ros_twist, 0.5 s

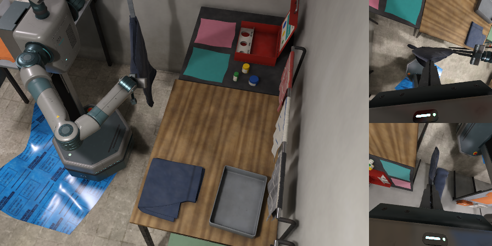R 515 -53 1065, -7 71 -70, -99 -15 -6, 3. L 432 186 1284, 14 -26 -96, 39 -88 29, 2. Base. Camera 1029 -1123 2436, -14 53 -84, 97 22 -2

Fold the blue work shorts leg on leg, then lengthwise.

right_twist: {linear: {x: 0.022, y: -0.049, z: 0.075}, angular: {x: -0.33, y: -0.06, z: 0.07}}
right_gripper: {position: 0.005}
left_twist: {linear: {x: -0.001, y: 0.008, z: -0.011}, angular: {x: 0.14, y: 0.03, z: -0.62}}
left_gripper: {position: 0.000}
cmd_vel: {linear: {x: 0.000, y: 0.000}, angular: {z: 0.000}}
